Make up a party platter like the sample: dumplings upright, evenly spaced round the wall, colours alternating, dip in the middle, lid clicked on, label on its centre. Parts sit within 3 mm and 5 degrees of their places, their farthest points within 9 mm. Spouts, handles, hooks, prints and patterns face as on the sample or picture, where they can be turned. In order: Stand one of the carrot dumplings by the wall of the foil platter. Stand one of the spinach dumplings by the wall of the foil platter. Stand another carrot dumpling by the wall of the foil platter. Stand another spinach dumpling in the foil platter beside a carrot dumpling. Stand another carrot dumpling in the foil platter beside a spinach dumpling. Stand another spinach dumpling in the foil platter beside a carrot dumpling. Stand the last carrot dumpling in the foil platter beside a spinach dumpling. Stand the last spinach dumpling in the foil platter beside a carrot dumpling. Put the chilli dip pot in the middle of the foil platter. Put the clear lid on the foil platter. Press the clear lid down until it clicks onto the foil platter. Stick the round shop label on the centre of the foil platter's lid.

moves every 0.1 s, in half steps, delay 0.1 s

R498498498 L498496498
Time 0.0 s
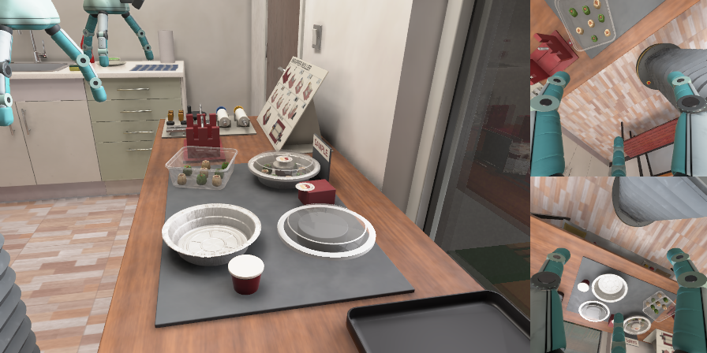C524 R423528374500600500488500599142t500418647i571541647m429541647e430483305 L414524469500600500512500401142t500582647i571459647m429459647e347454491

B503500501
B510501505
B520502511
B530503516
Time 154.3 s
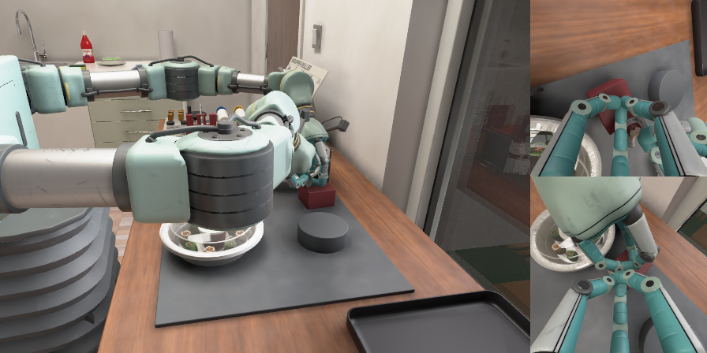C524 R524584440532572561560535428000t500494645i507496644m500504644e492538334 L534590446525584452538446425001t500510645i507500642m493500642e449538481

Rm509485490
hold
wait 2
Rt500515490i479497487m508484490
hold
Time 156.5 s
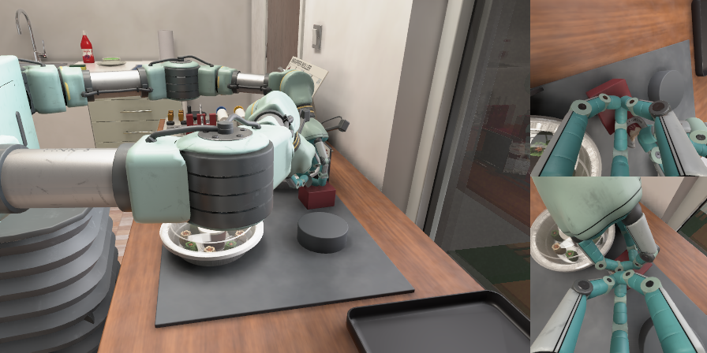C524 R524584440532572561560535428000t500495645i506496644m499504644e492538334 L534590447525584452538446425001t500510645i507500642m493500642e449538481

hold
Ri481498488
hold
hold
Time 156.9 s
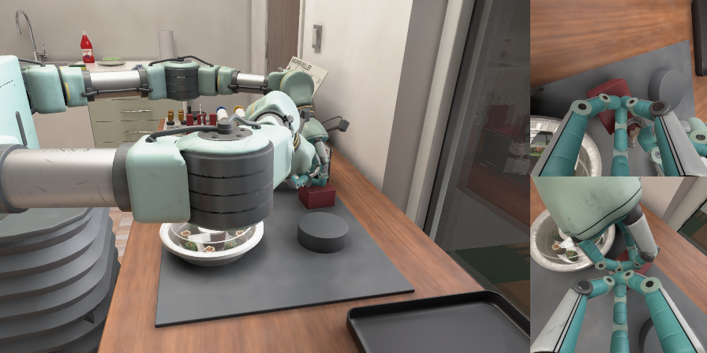C524 R524584440532572561560535428000t500495645i506496644m498504645e492538334 L534590447525584452538446425001t500510645i507500642m493500642e449538481

hold
Lt500498499
Ri480498488
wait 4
Rt500514492i480496488m511484489
Rt500516490i481498488m508482490
hold
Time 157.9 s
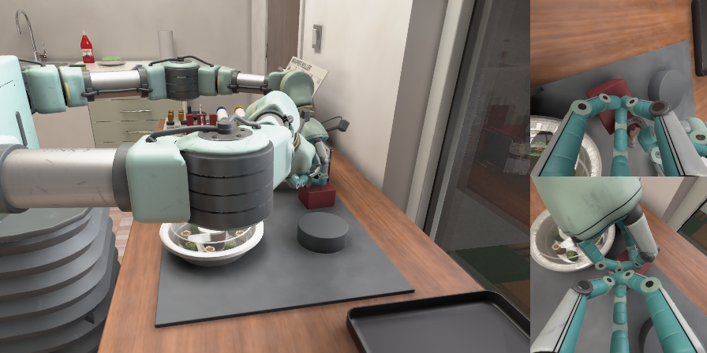C524 R524584440532572561560535428000t500495645i506496644m498504645e492538334 L534590447525584452538446425001t500510645i507500642m493500642e449538481

hold
R496488491t500514491i482498489m506483491 L497512495
R490476480t500512493i484500491m505484493 L495494495
R477452459500502500500t500511494i485500492m504486494 L486464499506500503500
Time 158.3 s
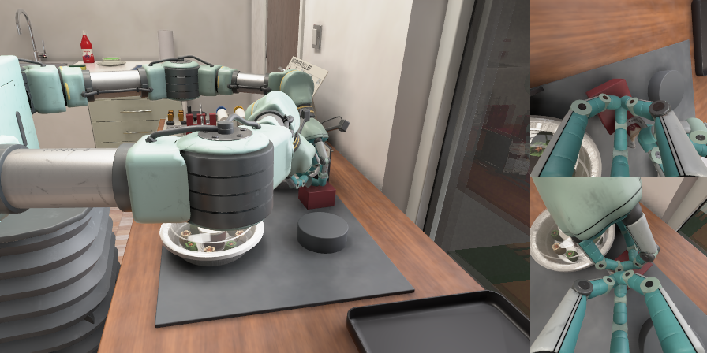C524 R523583439532572561560535428000t500495645i506496644m498504645e492537333 L534590446525584452538446425001t500510645i507500643m493500643e449538481

R460438442500504502500t500509495i486500493m506489494 L472432507511500506500
R435438425498506502500i486500494m505490495 L452396517517500507500m502497501
R410452418495508503500i488502495m502488496 L434378524522500510500t500493498i492503496m508503496
R394472417493514505500i486500493m506489494 L417382531524500513500t500506502i504497502m495495502
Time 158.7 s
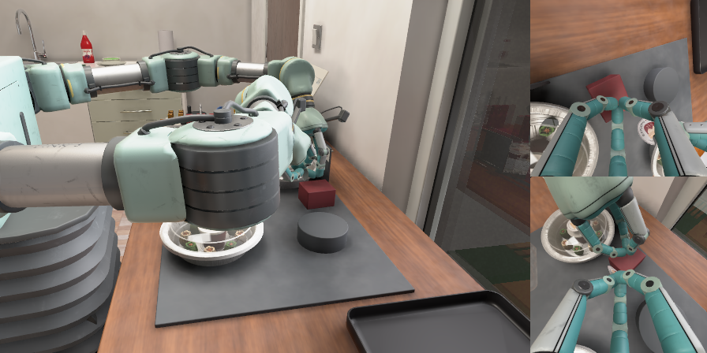C524 R519575431533572561559535427000t500494646i507496644m499504645e491531325 L531582448522587457540451422002t500509644i507494645m493494645e447531484

R387488420488520508500t500512493i485500492m505486494 L405398539526500515500t500504502i503497502m497496502
R385496421486526510500i483498491m508487492 L391424547526500515500t500503502m496496502
R385500421486530510500i485500492m506486493 L380446553526500513500t500500501i501500501m498500501
R388504424488526508500m505485493 L371462557524500513500t500499500i499501500m500502500e422438559
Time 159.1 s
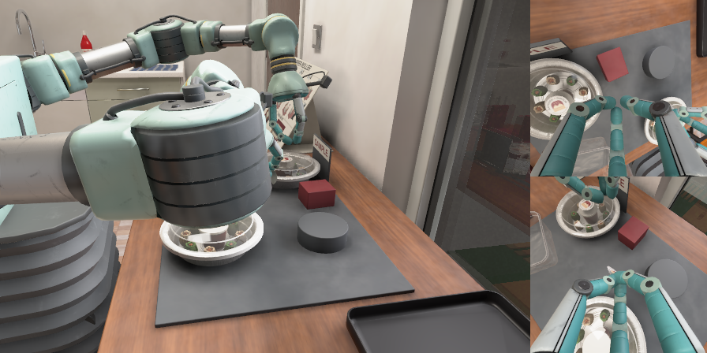C524 R500572417536577553550533420000t500494646i506496644m498504645e489524316 L516564454516594470543466416009t500511646i509492646m491490647e438515491

R397512432491518506500t500512492 L367468558524500515500t500498500i499502500e421444554
R424520449493512503500 L367470556526500515500t500497500i502500500m502503500
R453526467 L370472555526500515500m498500500
R479522484498504502500t500508496i490503496m502489496 L378476552524500515500t500497500i502500500
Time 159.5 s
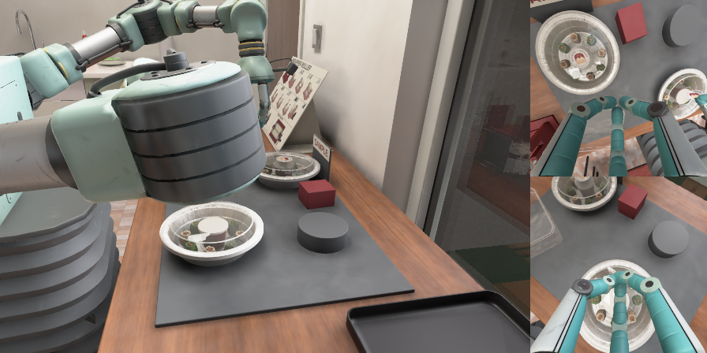C524 R483574404540580544538530412000t500494645i506496644m498504645e488519315 L491558465508599486545484412006t500509646i509493647m491493647e420503503

L389478548522500512500m500501500
L412482536516500511500t500496497i493505496m508505496
Rt500507496i488501495m504491495 L436486525513500508500t500498500i498502500m502502500
Rt500508495i490502496m503489496 L465490512i497502501m503502501
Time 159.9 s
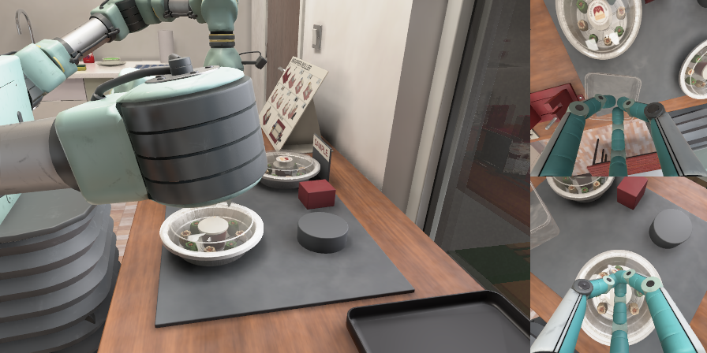C524 R481577403540581543537529412000t500494646i507497645m498504645e488520316 L474555474502600498546497411001t500505645i508494645m492494646e409498508

Rt500507496i488501495m504491495 L485494503i499502501m502502501
Rt500509495m503489496 Lt500498500i496503500m504503500
Ri490502496 Lt500499500
Rt500508496i488500495m505490495 Lt500496498i495504497m505504497
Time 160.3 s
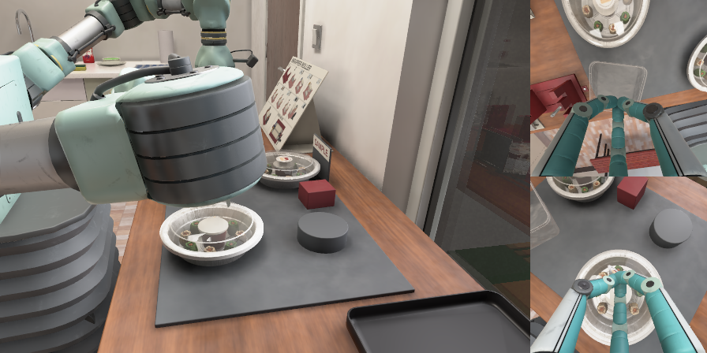C524 R481577403539581543537529412000t500494646i507497645m498504645e488520316 L471554475500600500546500411001t500506647i508495647m492495648e408497508

Rt500509495i488501495m503489496 Lt500495498i495504497m506504497
hold
Rm503488495 Li495503497m506504497
R496496499i490502496 L500498498
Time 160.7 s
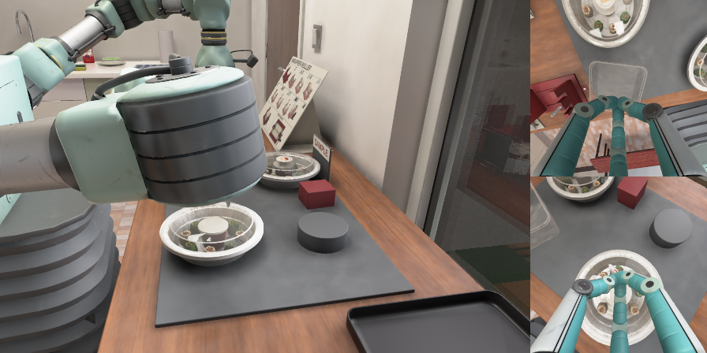C524 R481577403539581543537529412000t500494646i506497644m497504646e488520316 L471554475500600500546500411000t500506647i507496647m493495648e409497508

hold
Rt500507496i488500495m505490495
Rt500509495i489501495m503489495
Rt500508496i489500495m506490495
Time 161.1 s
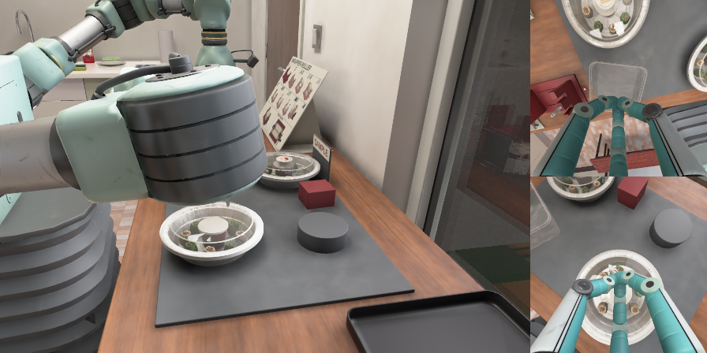C524 R481576403539581543537529412000t500494646i507497645m497504645e488520316 L471554475500600500546500411000t500506647i507495647m493495648e409497508

hold
Rt500509495i490502496m504488495 Lm505503496
R501502494
R505510485
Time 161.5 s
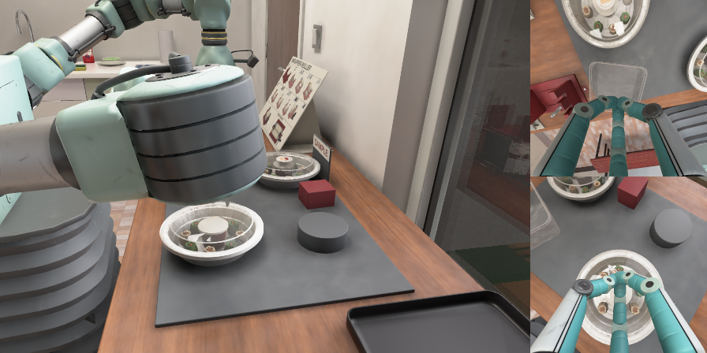C524 R481576403539581543537529412000t500494646i506497644m497504646e488520316 L471554475500600500546500411000t500506647i507495647m493495648e409497508

R508516479t500508496i489500495m506490495 Lm505503497
R505520474497498504500t500509495i489501495m504488495 L498496498
R496518479495494505500
R485516485490492508500i490502496
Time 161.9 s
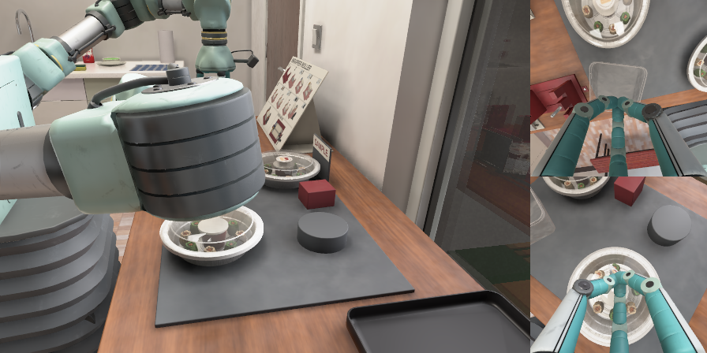C524 R482579400538582543537529412000t500494646i506497644m497504646e488523311 L471554475500600500546500411000t500506647i507495647m493495647e409497508

R478512490488490510500 Lt500496497i496503497
R475514491486490512500i490501495m505487494 L498498500
R478512496481490517500t500508496m505490495
R484510497469490523500t500509495i486499493m507489493 Lt500497498
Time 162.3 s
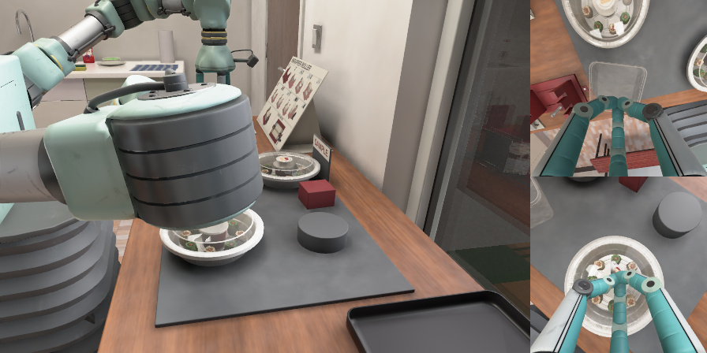C524 R479581399533586540540526412000t500494646i508498645m497504646e488522312 L471554475500600500546500411000t500506647i507495647m493495647e409497508

R491506502460488529500i489501496m504489495
R491500502453488532500
R491500504455488532500 Li496502498
R491502502462490529500t500510494i488500494m506488493
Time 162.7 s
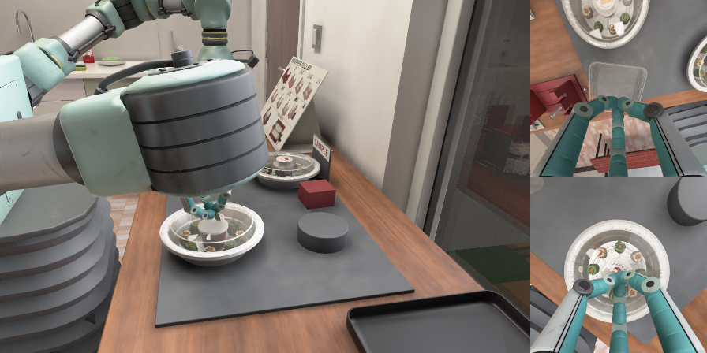C524 R477583398517596523543513411000t500494646i507497645m496504646e488518319 L471554475500600500546500411000t500506646i507495646m493495647e409497508

R494502501474492521500t500511493i486499493m509487491
R494502499t500512493i486498492m511486490
R496502497493498505500i485497491
Rt500510494i484496491m512488490
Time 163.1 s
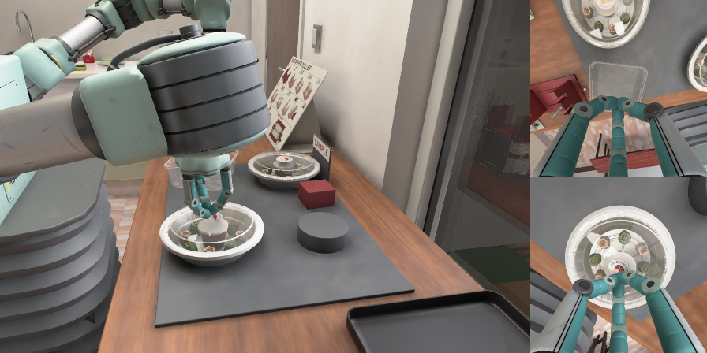C524 R476584398503600505546503411000t500495645i507498645m495503646e489515327 L471554475500600500546500411000t500506646i507495647m493495647e409497508

Rm511487491
hold
hold
R499500496500510500500m512489490
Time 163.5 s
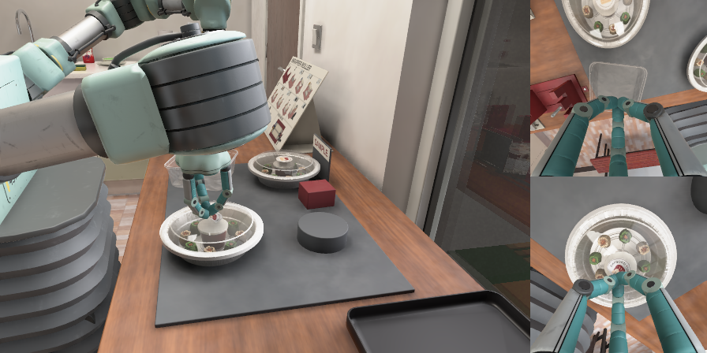C524 R476584398502600504546503411000t500495645i506498645m494502646e489515328 L471554475500600500546500411000t500506646i507495647m493495647e409497508

R501500496500518500500m516493489
R501500496500526500500
R501500496500528500500
R501500496500522498500
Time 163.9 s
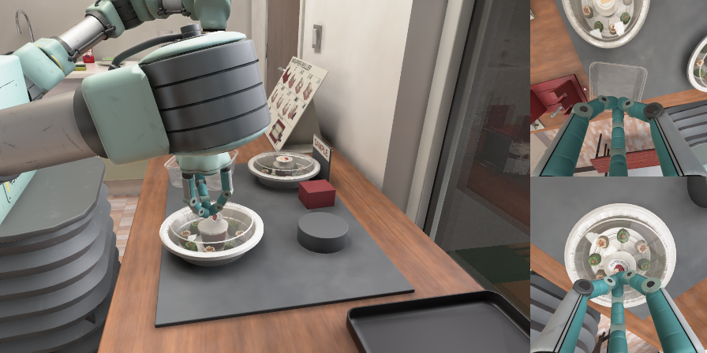C524 R476584398502600504537503407000t500496645i507498645m495501646e489515328 L471554475500600500546500411000t500506646i507495647m493495647e409497508

Rm514493490
hold
hold
R499500496500500500500
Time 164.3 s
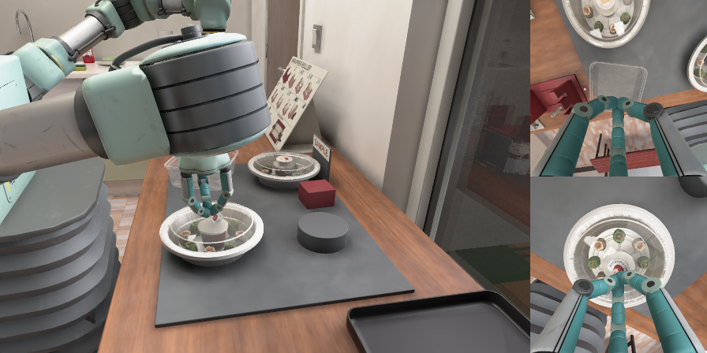C524 R476583398503600504531503405000t500496645i507498645m496501645e489515328 L471554475500600500546500411000t500506646i507495647m493495647e409497508

hold
hold
Rt500495500i490498495
hold
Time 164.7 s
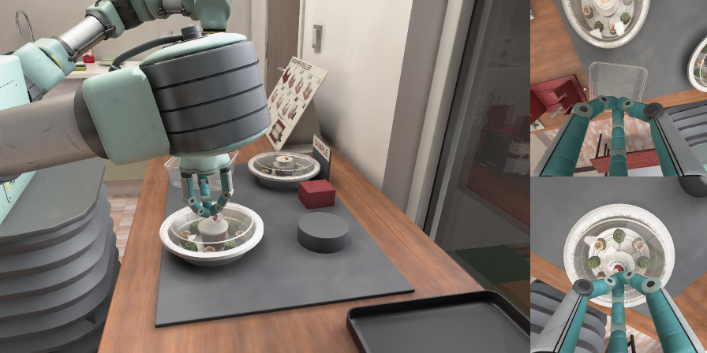C524 R476583398503600504531503405000t500496645i507498645m496501645e489516328 L471554475500600500546500411000t500506646i507495647m493495647e409497508

R498500498
Rt500495500m514493491 Lm504502498
R498500500t500495500
Rt500495500i493500497m510496494
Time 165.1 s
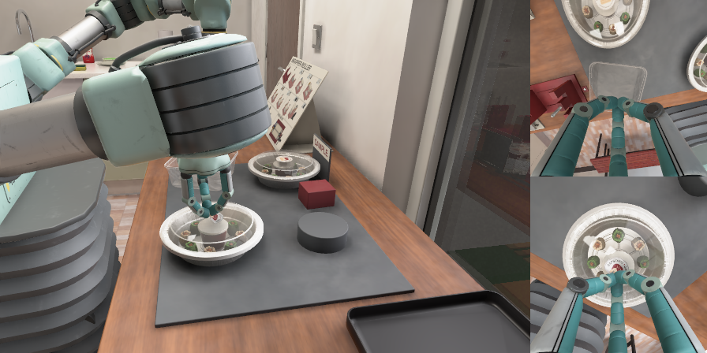C524 R476584398503600504530503405000t500490645i507496644m495500645e489516327 L471554475500600500546500411000t500506646i507495647m493495647e409497508

Rt500494500
Rt500493501
Rt500493501
Rt500494500i494501498
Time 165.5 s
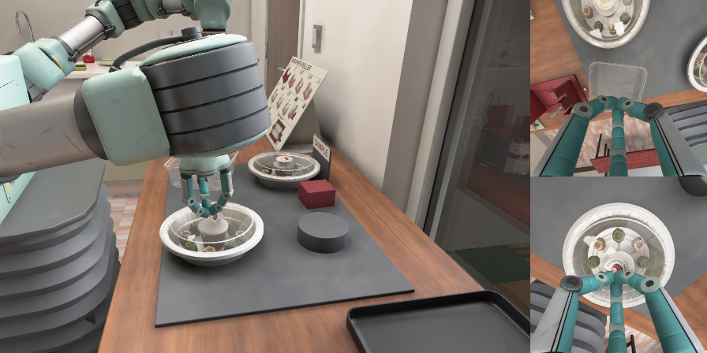C524 R476584398503600504531503405004t500484644i507495644m495498645e489516328 L471554475500600500546500411000t500506646i507495647m493495647e409497508

Ri495502499m510498495
hold
hold
hold
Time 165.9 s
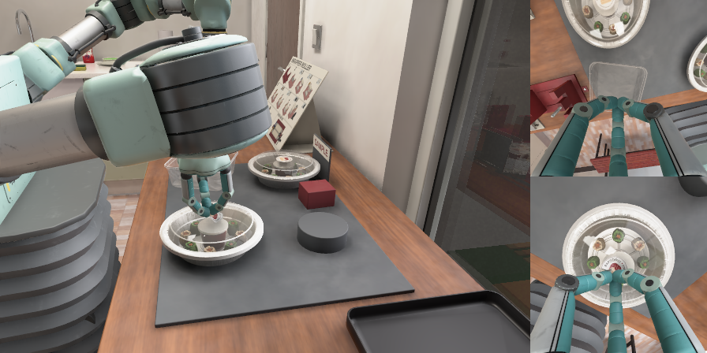C524 R476584398503600504530503405006t500481643i508494644m496497644e489516328 L471554475500600500546500411000t500506646i507495647m493495647e409497508

Rt500493501
Rt500494500
Rt500495499
Rt500494500
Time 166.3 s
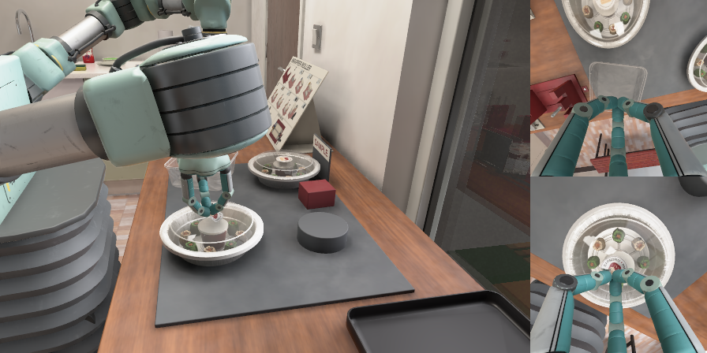C524 R476584398503600504531503405008t500480643i508493644m496497644e489516328 L471554475500600500546500411000t500506646i507495647m493495647e409497508

Rt500492501
Rt500489503
Rt500486504m508500496
hold
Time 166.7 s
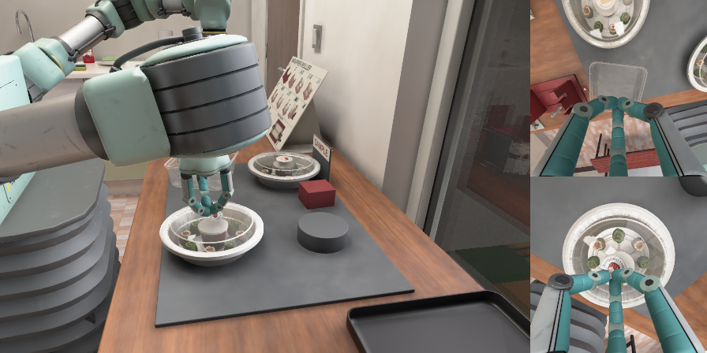C524 R476584398503600504531503405011t500477641i509492644m497495644e489516328 L471554475500600500546500411000t500506646i507495647m493495647e409497508

hold
R500490498
R501482496
R503476494
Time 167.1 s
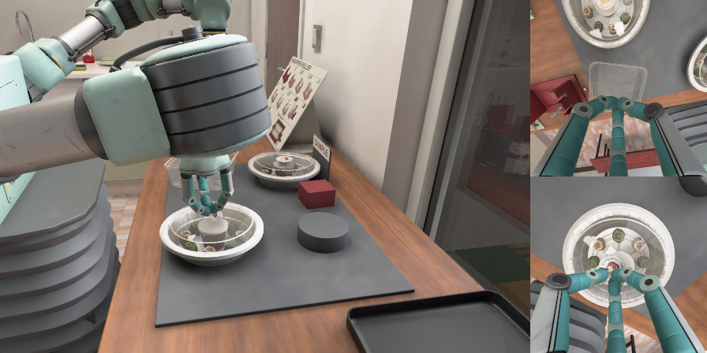C524 R476583398503600504531503405014t500474642i509492644m497495644e488515327 L471554475500600500546500411000t500506646i507495647m493495647e409497508

R503476494
R501482494
hold
R498494498
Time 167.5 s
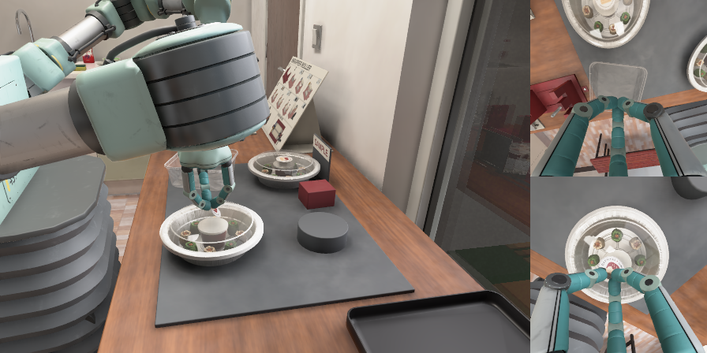C524 R477580397503600504531503405014t500473643i509492644m497495644e488513327 L471554475500600500546500411000t500506646i507495647m493495647e409497508

hold
hold
R501498496500508500500
R501500492500518500500
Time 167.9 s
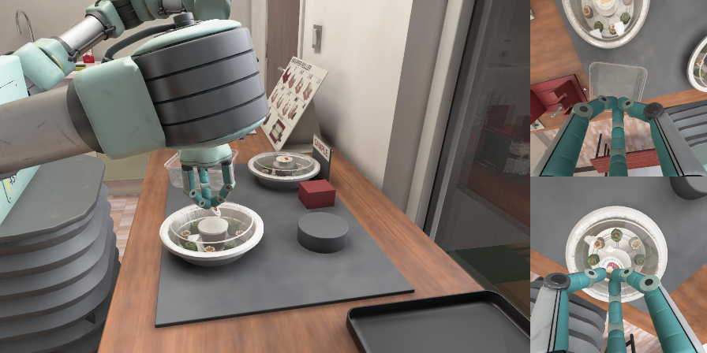C524 R477580397503600504530503405015t500472643i509492644m497495644e488513326 L471554475500600500546500411000t500506646i507495647m493495647e409497508

R502502488500526500500
R500504488500530500500
R498506491500522500500
R493512495
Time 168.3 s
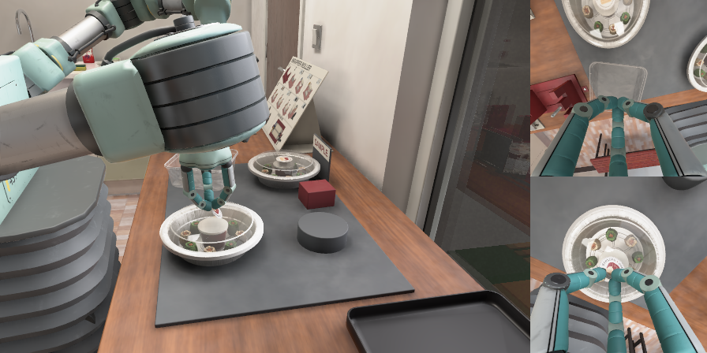C524 R477580396504600503516503401015t500471643i509492644m497495644e488514325 L471554475500600500546500411000t500506646i507495647m493495647e409497508

R488514498
R488516498
R490516498500500502500
R492514499
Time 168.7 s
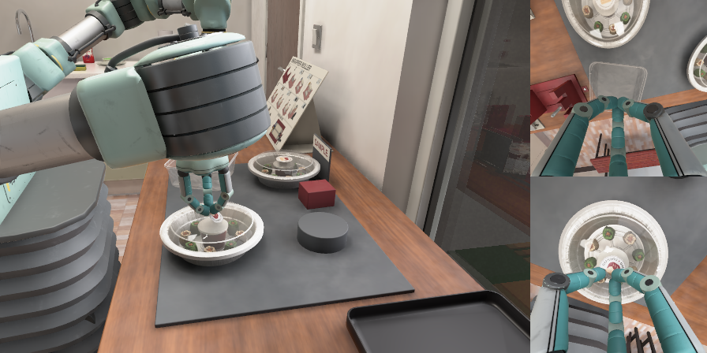C524 R476583396504600503513503401015t500470644i509492644m497496644e489516326 L471554475500600500546500411000t500506646i507495647m493495647e409497508

R494508499498500502500
hold
hold
R498500498
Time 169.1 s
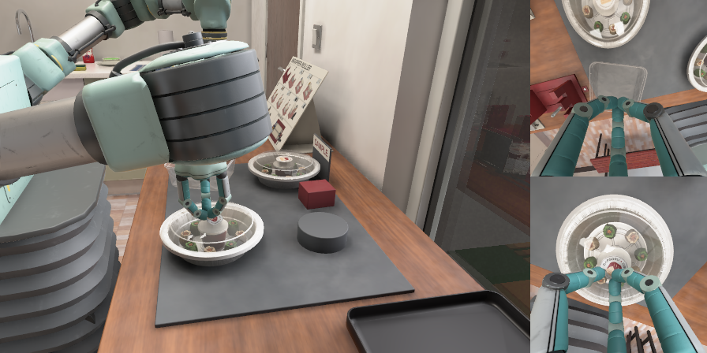C524 R475585396503600502513502401016t500470644i509492644m496496644e489517327 L471554475500600500546500411000t500506646i507495647m493495647e409497508

hold
hold
R500500498
Lt500497499
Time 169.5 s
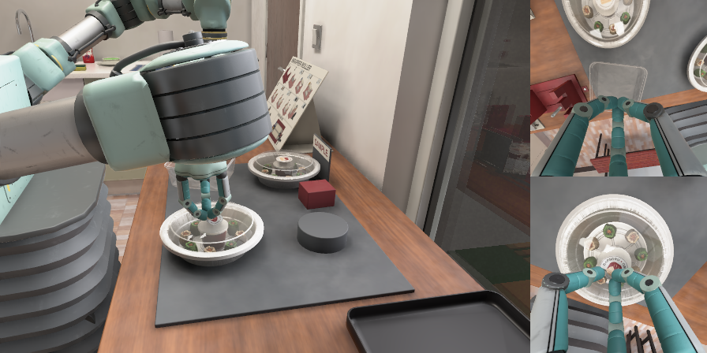C524 R475585396503600502513501401016t500469644i509493644m496496644e489517327 L471554475500600500546500411000t500506646i507495647m493495647e409497508

R502502498
R500504498
Lt500497498
Rt500496500
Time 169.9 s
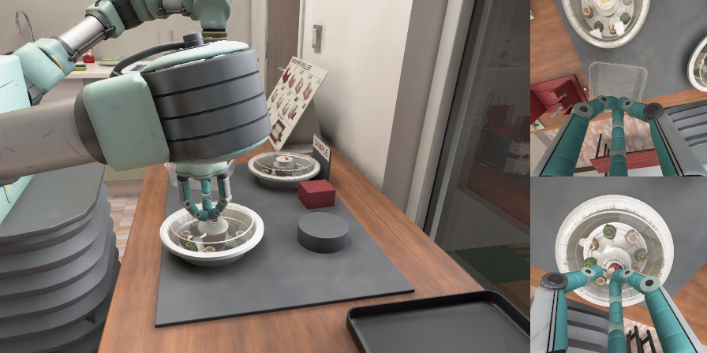C524 R476585396503600502513502401017t500466645i508494644m495497645e489517327 L471554475500600500546500411000t500506647i507495647m493495647e409497508

Rt500493499i496502499
Rm508499496
Rt500497499
Rt500501500
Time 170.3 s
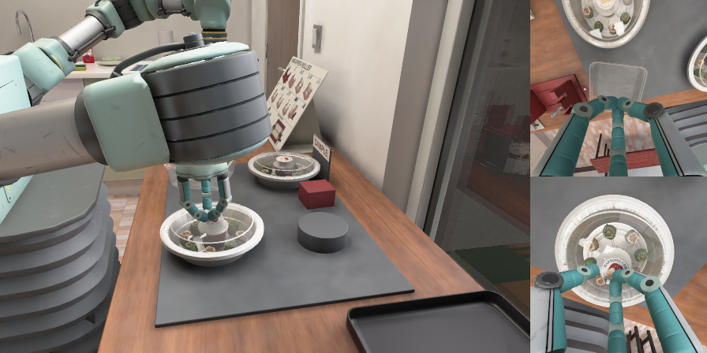C524 R476585396503600502513502401021t500460644i508494644m496497645e489517327 L471554475500600500546500411000t500506646i507495647m493495647e409497508

Rt500502500i496501499
R500500500i497501499
hold
R500500502
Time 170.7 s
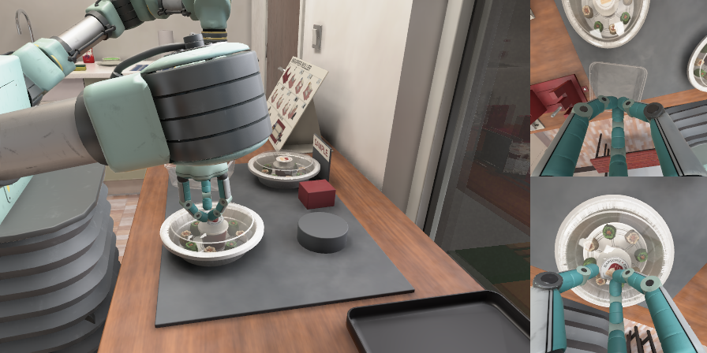C524 R476585396503600502513502401020t500461644i508494644m496497645e489517327 L471554475500600500546500411000t500506646i507495647m493495647e409497508

hold
hold
hold
hold
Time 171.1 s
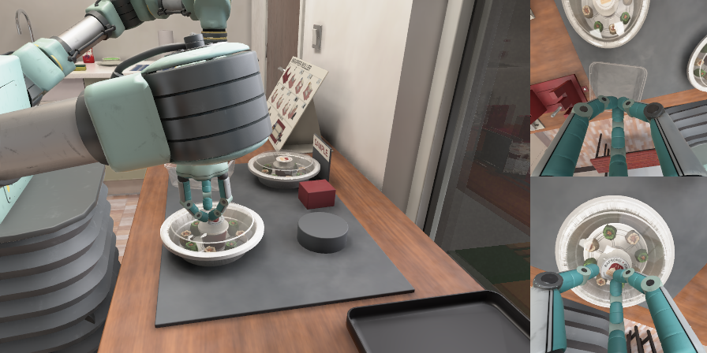C524 R476585396503600502513501401020t500461644i509494644m496498645e489517327 L471554475500600500546500411000t500506646i507495647m493495647e409497508

R498500502
R498502502
R498504502
R498506500
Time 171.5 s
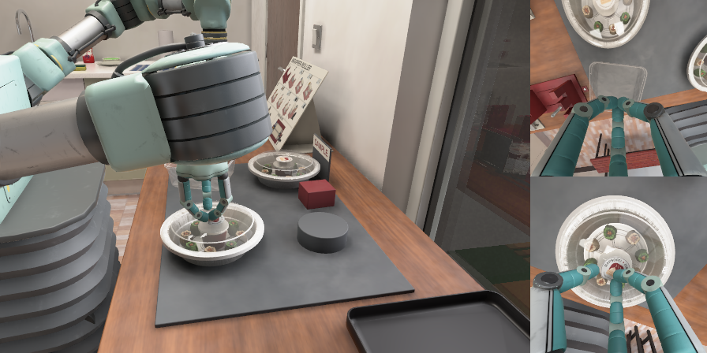C524 R476586396503600502513501401020t500461644i509495644m496498645e489517328 L471554475500600500546500411000t500506646i507495647m493495647e409497508

R498508500
R500510500
R500512500t500501500
hold
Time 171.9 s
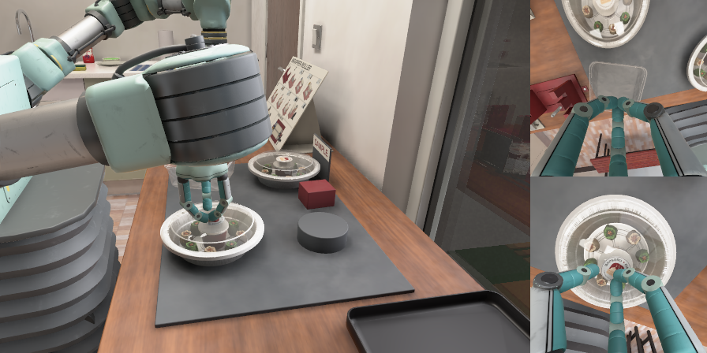C524 R475586396503600502513502401020t500461644i509495644m496498645e489518328 L471554475500600500546500411000t500506646i507495647m493495647e409497508

hold
Ri498500500
Rm504500499
hold
Rm503500499
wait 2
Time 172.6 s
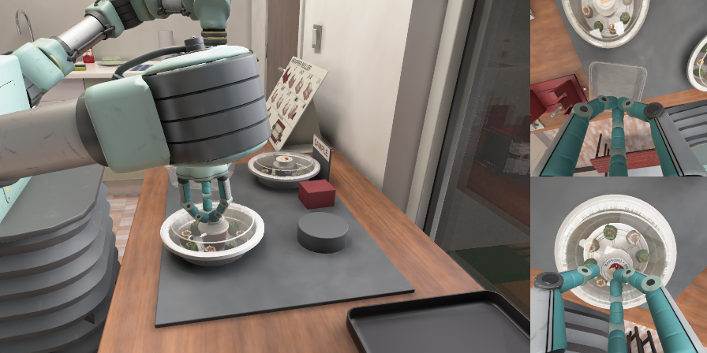C524 R476586396503600502513502401020t500462644i509494644m496498644e489518328 L471554475500600500546500411000t500506646i507495647m493495647e409497508

Ri500500501m496502500
Ri501500500
hold
Ri501500500m497503500
Rm497504500
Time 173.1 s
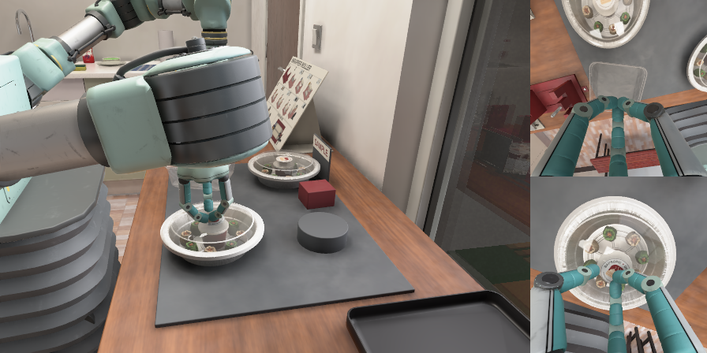C524 R476587397503600502513502401020t500462644i508494643m494498643e489518328 L471554475500600500546500411000t500506646i507495647m493495647e409497508

Rt500500501
Rt500499502m498505500
hold
Rt500498501m493504503
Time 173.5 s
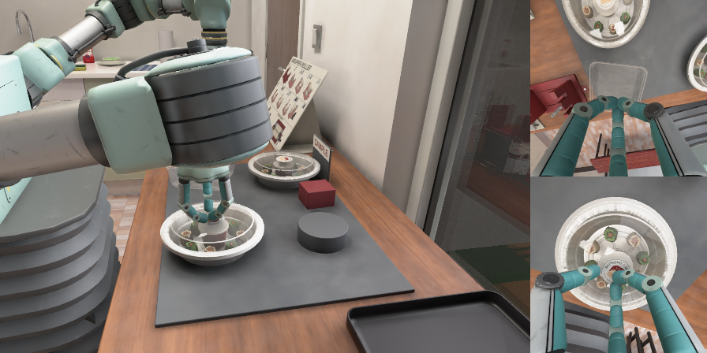C524 R476587397503600503513502401020t500463644i507495643m491500643e489518327 L471554475500600500546500411000t500506646i507495647m493495647e409497508

Rt500497501m492505504 Lm505503498
Rt500495501
Rt500494501m493506504
Rt500492501 Lm504503497
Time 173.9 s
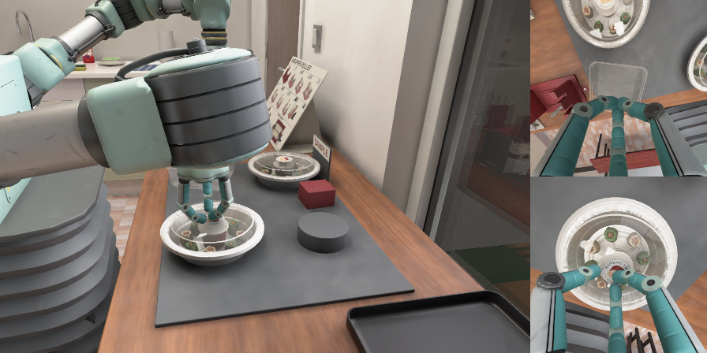C524 R476587397503600503513503401022t500463644i507494643m489501643e489518327 L471554475500600500546500411000t500506646i507495647m493495647e409497508

Rt500492501m494507504
hold
hold
R497508495
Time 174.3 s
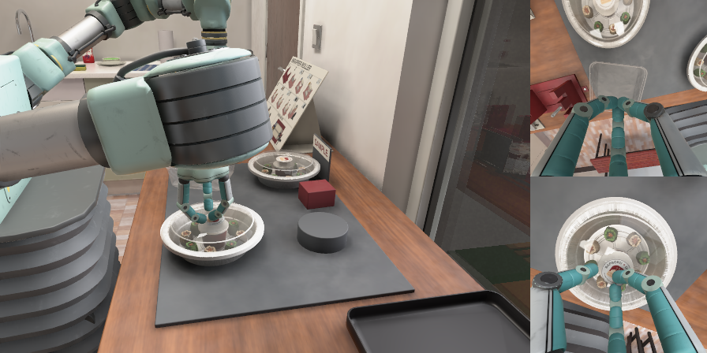C524 R476587397503600503513503401025t500459644i508494643m489501643e489518327 L471554475500600500546500411000t500506646i507495647m493495647e409497508

R497510495
R497514495
R497516495
R497518495t500503500m493505504
R496518497498500502500t500506500m493506504
Rt500508500m494507504
Rt500508500m494508504
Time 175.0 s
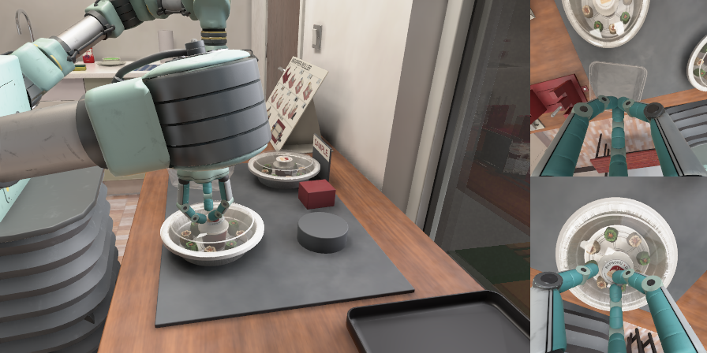C524 R476587397503600504513503401024t500461645i507495643m489502643e489519327 L471554475500600500546500411000t500506646i507495647m493495647e409497508

Rt500509500
Rm493506504
hold
hold
R498518489493500505500
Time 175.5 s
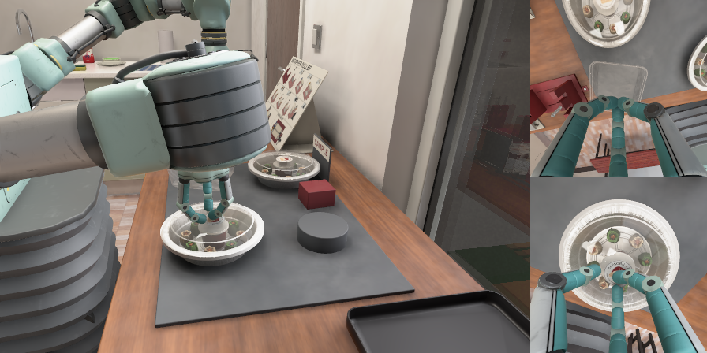C524 R476587398503600505513504401022t500463645i507495643m489504643e489519327 L471554475500600500546500411000t500506646i507495647m493495647e409497508

R498516489492500511500
R498514489489500514500
R498514491489500516500t500497499m490501504
R498512491489500516500t500496498m490500503 Li495503498
